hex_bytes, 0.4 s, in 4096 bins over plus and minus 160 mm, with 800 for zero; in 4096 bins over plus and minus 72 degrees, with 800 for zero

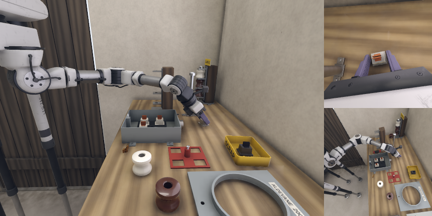R 201 302 702, 60 77 20, 30 0 -95, 44. Base. Camera 330, 0 33 94, 100 -1 0

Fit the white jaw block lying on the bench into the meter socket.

85E800779800800800FFF800800800
